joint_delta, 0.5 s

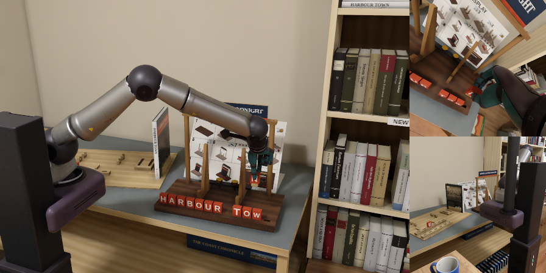R joints 78 55 21 64 23 52 -83, 403 -524 200, 0 0 -100, 100 6 0, 11, tips 15 33 124, 23 59 126, 7 59 125, -10 42 56, -22 41 51. Torso joints 795. Base. Camera -788 -826 802, 86 35 -36, 38 -93 -1

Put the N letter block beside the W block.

R494670489347486498458489t502519493i498491497m499492496r500500500l501499501 B500500500
